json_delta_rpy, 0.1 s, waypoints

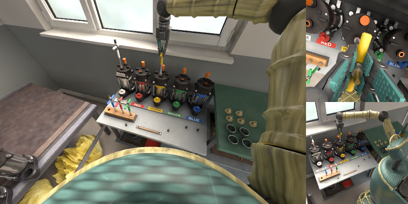R 852 -38 471, 0 0 -100, -24 -97 0, 12. Base. Camera 127 2 821, 64 2 -77, 3 -100 0

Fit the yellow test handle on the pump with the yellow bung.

{"arm": {"position": {"x": 0.7, "y": 0.1, "z": 0.7}, "rotation": {"roll": 0.0, "pitch": 0.0, "yaw": -0.7}, "grip": 0.06}, "base": {"forward": 0.3, "left": 0.0, "turn_left": 0.0}}
